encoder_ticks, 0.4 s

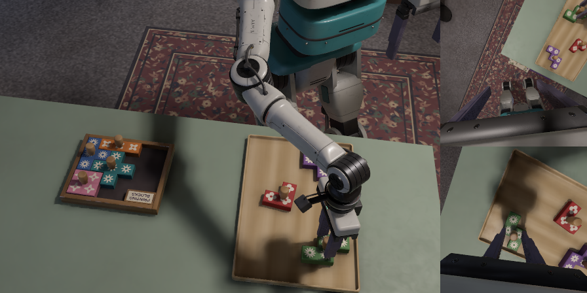R joints 76 35 -70 50 -107 91 -62, 606 -364 51, 0 0 -100, -96 28 0, 44. L joints 114 16 -83 103 116 -98 90, 345 14 282, 0 0 -100, 0 -100 0, 128. Torso joints 343. Base. Camera 1021 -834 1098, -57 28 -77, 44 90 0
2910,2451,1253,2611,836,3084,1347,44,3342,2235,1106,3221,3363,936,3071,128,343,0,0,2048

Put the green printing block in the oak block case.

2903,2451,1252,2611,835,3076,1347,44,3342,2235,1106,3221,3363,936,3071,128,343,0,0,2048
